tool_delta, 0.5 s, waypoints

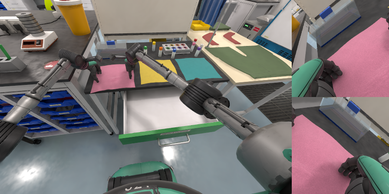R -102 414 530, -5 100 -1, -28 0 96, 66, tips 15 6 125, 21 87 125, 4 87 125, -13 88 121, -27 90 109. L -296 414 493, 5 100 3, 13 2 -99, 66, tips 15 -6 125, 21 -87 125, 4 -87 125, -12 -88 122, -27 -87 110. Base. Head -8 42. Camera 1249, 2 78 62, 100 -2 0

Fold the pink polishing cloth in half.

R500499505501499500500t500500500i500500500m500500500r500500500l500500500 L500500505499500500501t500500500i500500500m500500500r500500500l499498499
